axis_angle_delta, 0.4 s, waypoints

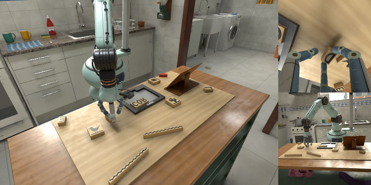R 460 -286 52, 0 0 -100, 0 -100 0, 46, tips 0 -28 145, 29 15 147, -29 14 146. Base. Camera 943 -547 496, -64 55 -53, 66 75 -2

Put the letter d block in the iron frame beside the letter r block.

position: -0.3 7.6 3.3; gripper: 3.1; thumb: 0.0 0.0 0.0; index: -0.6 -0.1 -0.1; middle: 0.6 -0.1 -0.1
base: 0.0 0.0 0.0
